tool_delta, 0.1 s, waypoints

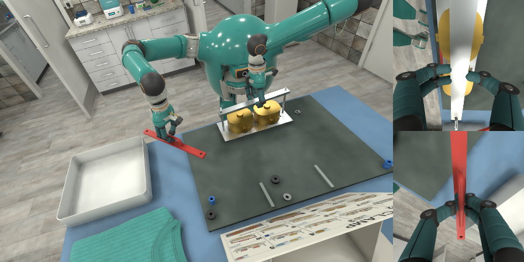R -199 554 549, -4 100 1, -54 -1 -84, 0, tips 0 0 142, 12 1 144, -12 1 144. L 138 559 686, -3 100 -1, 23 -1 -97, 22, tips 0 20 129, 12 -18 130, -12 -18 131. Base. Camera 686, -13 70 71, 98 18 0

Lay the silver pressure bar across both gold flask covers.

R500500499500500499500t500523483i500480488m500480488 L500499526500500500486t500482489i500516492m500517490 B500500500
